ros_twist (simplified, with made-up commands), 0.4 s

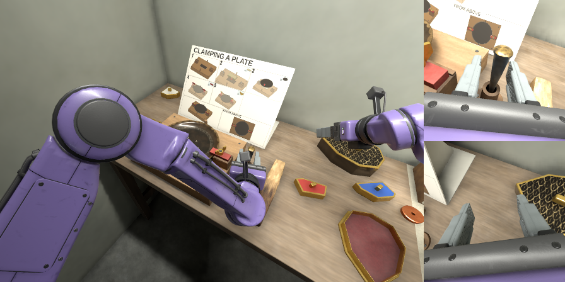R 567 -341 157, 69 7 -72, 10 -99 0, 66. L 526 -94 83, 95 -16 -25, -17 -99 -1, 40. Base. Head 3 46. Camera 131 4 551, 70 3 -72, 5 -100 0

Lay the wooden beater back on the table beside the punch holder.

right_twist: {linear: {x: 0.000, y: 0.000, z: 0.000}, angular: {x: 0.00, y: 0.00, z: 0.00}}
right_gripper: {position: 0.066}
left_twist: {linear: {x: -0.117, y: 0.020, z: 0.105}, angular: {x: 0.00, y: 0.00, z: 0.00}}
left_gripper: {position: 0.040}
cmd_vel: {linear: {x: 0.000, y: 0.000}, angular: {z: 0.000}}
head: {pan: 0.00, tilt: 0.00}
